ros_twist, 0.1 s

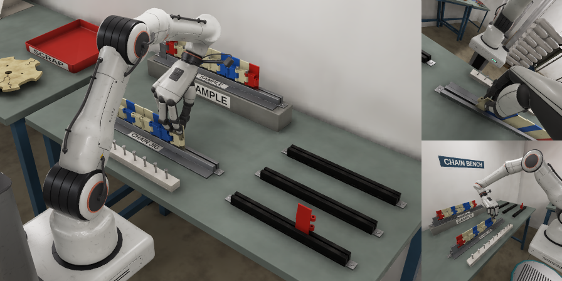R 528 129 104, -3 0 -100, -100 3 3, 0, tips 22 55 177, 34 75 178, 9 76 178, -15 61 79, -31 60 72. Base. Camera -471 -874 1097, 60 53 -60, 65 -76 -2

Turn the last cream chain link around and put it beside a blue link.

twist: {linear: {x: -0.001, y: 0.014, z: 0.004}, angular: {x: 0.00, y: 0.00, z: 0.00}}
gripper: {position: 0.000}
thumb: {thumb_x: 0.000, thumb_y: 0.000, thumb_z: 0.000}
index: {index_x: 0.000, index_y: 0.000, index_z: 0.000}
middle: {middle_x: 0.000, middle_y: 0.000, middle_z: 0.000}
ring: {ring_x: 0.000, ring_y: 0.000, ring_z: 0.000}
little: {little_x: 0.000, little_y: 0.000, little_z: 0.000}
cmd_vel: {linear: {x: 0.000, y: 0.000}, angular: {z: 0.00}}
